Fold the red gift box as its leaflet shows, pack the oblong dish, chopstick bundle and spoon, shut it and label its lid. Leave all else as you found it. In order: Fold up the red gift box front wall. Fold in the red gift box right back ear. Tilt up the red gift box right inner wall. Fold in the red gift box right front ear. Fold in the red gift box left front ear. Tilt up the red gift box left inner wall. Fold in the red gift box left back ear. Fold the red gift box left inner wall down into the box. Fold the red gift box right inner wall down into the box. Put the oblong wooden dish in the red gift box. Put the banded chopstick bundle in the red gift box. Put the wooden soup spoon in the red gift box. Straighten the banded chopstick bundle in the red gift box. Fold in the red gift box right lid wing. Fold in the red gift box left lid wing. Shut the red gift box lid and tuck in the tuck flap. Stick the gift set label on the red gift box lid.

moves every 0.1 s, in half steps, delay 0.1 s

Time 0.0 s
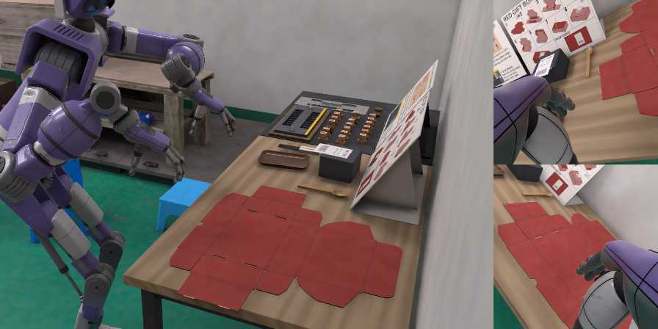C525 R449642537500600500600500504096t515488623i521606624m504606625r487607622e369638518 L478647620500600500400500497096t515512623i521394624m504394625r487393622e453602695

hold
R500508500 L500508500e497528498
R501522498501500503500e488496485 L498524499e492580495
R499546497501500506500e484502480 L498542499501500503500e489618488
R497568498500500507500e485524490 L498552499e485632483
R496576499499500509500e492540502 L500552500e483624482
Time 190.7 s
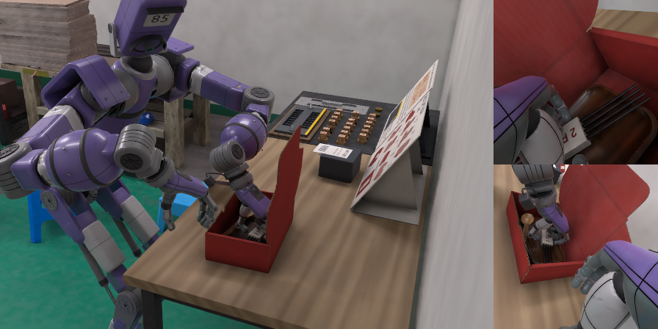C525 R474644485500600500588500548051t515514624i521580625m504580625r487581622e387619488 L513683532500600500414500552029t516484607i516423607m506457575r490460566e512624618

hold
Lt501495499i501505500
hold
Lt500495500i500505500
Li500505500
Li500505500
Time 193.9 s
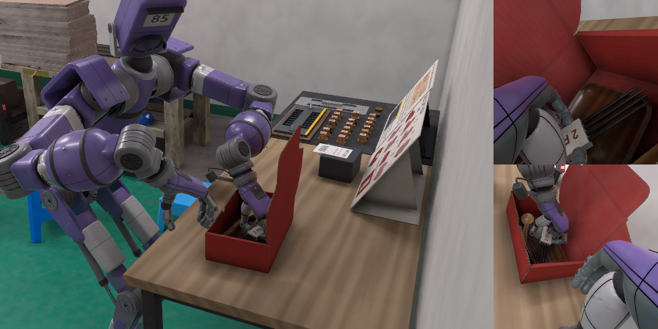C525 R474644485500600500588500548051t515514624i521580625m504580625r487581622e387619488 L514683533500600500426500568018t517476607i517432608m507455563r490457555e514623623

L500500500
Lt499497499i501505498
Lt501500500i500501500
Lt500501500i500499500
Lt500502500i500498500
Lt499503500i500498500
Lt499503500i499497500
Lt498506500i499493499m500501504r500502504
Lt499504500m500500506r500503506
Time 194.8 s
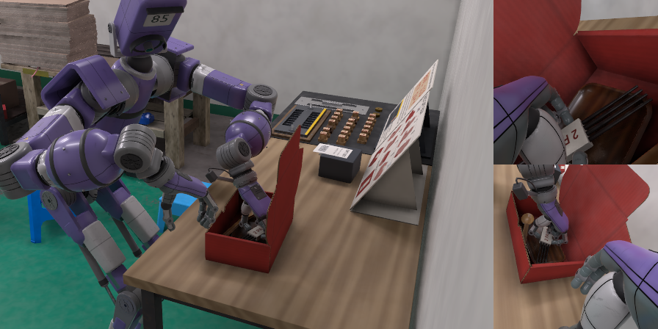C525 R474644485500600500588500548051t515514624i521580625m504580625r487581622e387619488 L514683533500600500426500568023t517480607i517429608m507455563r490457555e514623623

Lt500502500i500497500m500500506r500503507
Lm499500506r500501506
L500488500m499501505e503486499
L500470500
L497448501m500500502r500500501
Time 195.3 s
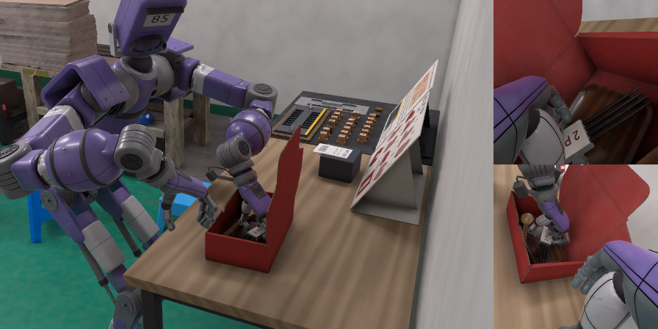C525 R474644485500600500588500548051t515514624i521580625m504580625r487581622e387619488 L514681533500600500426500568029t516483607i516423608m506457573r490460565e514623623

L491432503500502500500
L484418506e506454502
L475412510e507448504
L470416514e503450499
L465418518e502454501
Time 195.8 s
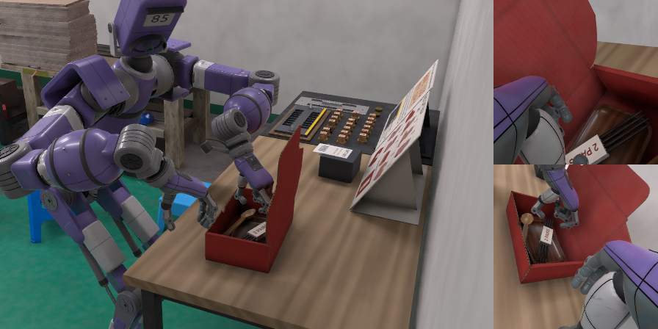C525 R474644485500600500588500548051t515514624i521580625m504580625r487581622e387618488 L509662535500600499427501568029t516483607i516423608m506457574r490460566e516612624

L471436515e501464503
L487472508
hold
hold
L500500500
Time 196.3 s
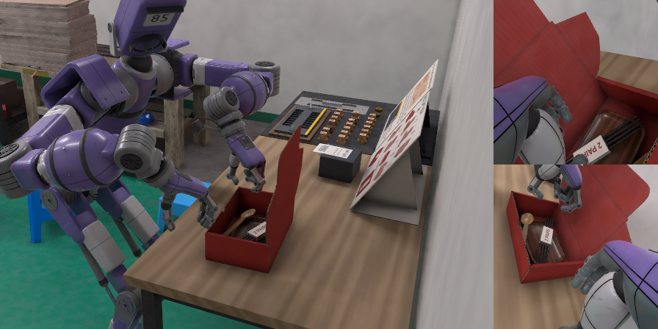C525 R474644485500600500588500548051t515514624i521580625m504580625r487581622e387618488 L505651537500600500427500568029t516483607i516423608m506457574r490460566e516605625

hold
hold
L498500499
L498498499
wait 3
L499502504502512501500t499504504i499495504
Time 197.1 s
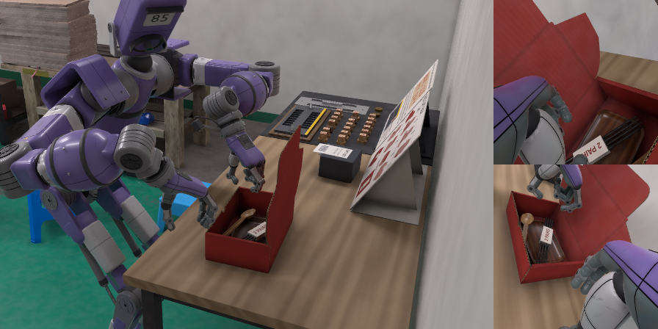C525 R474644485500600500588500548051t515514624i521580625m504580625r487581622e387618488 L505651537500600500427500568029t516483607i516423608m506457574r490460566e516605624

L498502511502522504500t499509511i499489513
L498502513501528506500t499511515i499488516
L498500513501532506500t499509512
L498502513501534506500t502504506i500498504
L498502513503534507500t502502502
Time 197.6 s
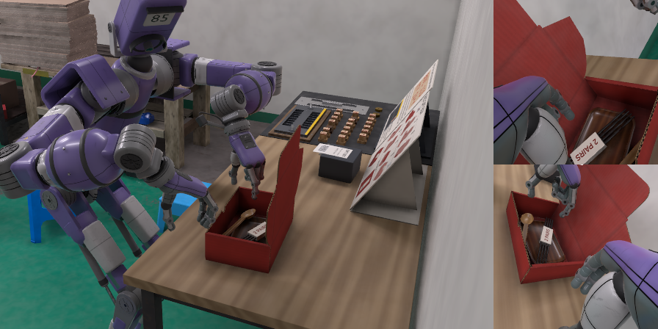C525 R474644485500600500588500548051t515514624i521580625m504580625r487581622e387618488 L504651539498600501439498579046t515494621i515410624m506457574r490460566e518606630

L497502515503536507500
L498502513501536506500t500501500
L500504514501534506500t498500500e505502522
L498504513503534507500
L498502513504534505500
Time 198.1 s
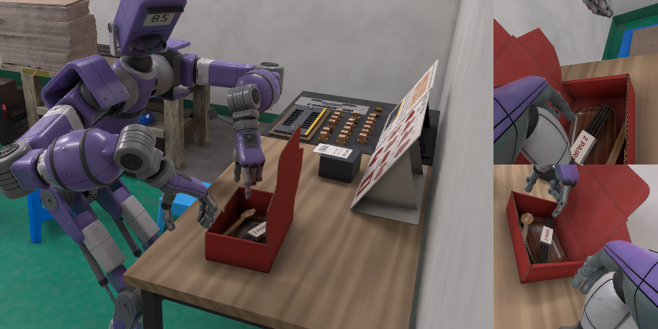C525 R474644485500600500588500548051t515514624i521580625m504580625r487581622e387618488 L504652543494600505468494595049t517497625i515409625m506457574r490460566e520608637

L498504513504532505500
L500506514507532504500
L502506516508532505500
L500508514511534505500
L501512513512532503500
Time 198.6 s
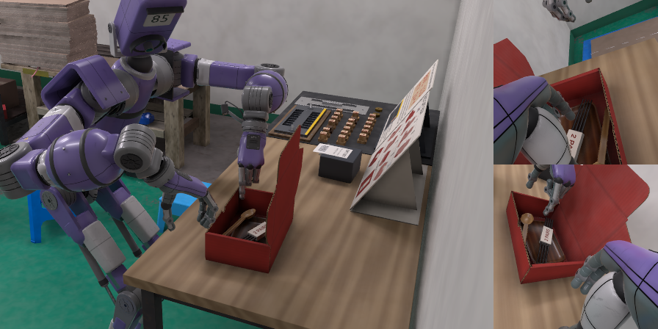C525 R474644485500600500588500548051t515514624i521580625m504580625r487581622e387619488 L503653547492599511498488599049t515497625i515409625m506457574r490460566e520610639

L500514512512530503500
L498516511512528503500
L499518509511526502500
L498522506507522500500
L495530504506516499500
